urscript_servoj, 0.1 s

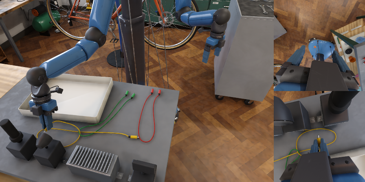R joints 72 26 67 6 -76 -20, 279 -760 932, 19 -25 -95, -80 -60 -1, 11. L joints -15 6 108 0 -113 15, 446 114 982, 0 0 -100, 0 -100 0, 94. Torso joints 806. Base. Camera 914 -737 1573, -59 43 -68, 61 79 -4
servoj([1.2613, 0.4586, 1.1758, 0.1112, -1.3347, -0.3408]) # right
rq_move(226) # right
servoj([-0.2693, 0.1026, 1.8768, 0.0000, -1.9797, 0.2693]) # left
rq_move(0) # left
set_torso([0.806])
set_base([0.000, 0.000, 0.0000])

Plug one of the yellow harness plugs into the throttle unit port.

servoj([1.3001, 0.5070, 1.0816, 0.1147, -1.2977, -0.3757]) # right
rq_move(255) # right
servoj([-0.2708, 0.1023, 1.8778, -0.0006, -1.9801, 0.2705]) # left
set_base([0.000, 0.000, 0.0005])
